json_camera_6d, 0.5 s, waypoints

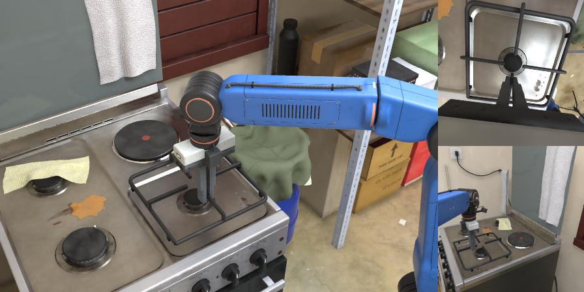R -32 115 1177, 0 77 63, 84 -34 42, 8. Camera 1732, 0 -78 -63
{"arm": {"position": [-0.032, 0.115, 1.177], "rotation": [-0.544, -0.534, 0.647, 0.839, -0.342, 0.423], "gripper": 0.008}}

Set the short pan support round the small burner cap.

{"arm": {"position": [-0.032, 0.137, 1.194], "rotation": [-0.544, -0.531, 0.649, 0.839, -0.342, 0.423], "gripper": 0.036}}
